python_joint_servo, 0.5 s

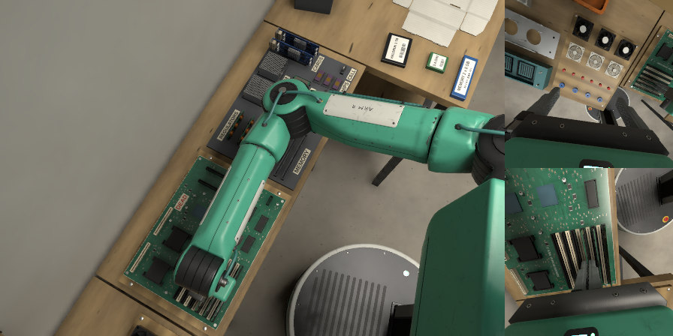R joints 67 13 -82 97 -112 95 5, 511 46 40, 0 0 -100, -97 22 0, 2. L joints 92 65 -83 115 95 -98 51, 510 333 225, 0 0 -100, 0 -100 0, 110. Torso joints 635. Base. Camera 399 97 981, 10 -33 -94, -96 -27 0
right.servo_j([1.177, 0.223, -1.432, 1.694, -1.951, 1.655, 0.081])
right.gripper.move(0.002)
left.servo_j([1.604, 1.129, -1.441, 2.008, 1.650, -1.709, 0.886])
left.gripper.move(0.110)
torso.move(0.635)
base.move(0.000, 0.000, 0.000)

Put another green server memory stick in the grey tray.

right.servo_j([1.209, 0.326, -1.392, 1.816, -1.895, 1.700, 0.091])
right.gripper.move(0.000)
left.servo_j([1.605, 1.127, -1.441, 2.008, 1.650, -1.709, 0.887])
